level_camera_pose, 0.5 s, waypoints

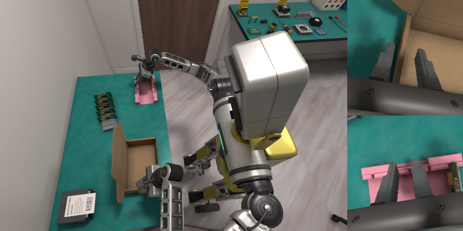R -189 791 708, -56 82 -11, -20 0 98, 21. L -101 774 115, -57 82 -8, -14 0 99, 32. Base. Camera 894, 3 86 51, 100 -4 0
R453698427444582489480500598021 L475693279443582492486500599032 B500500500

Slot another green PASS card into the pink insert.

R427699384446582482468499595021
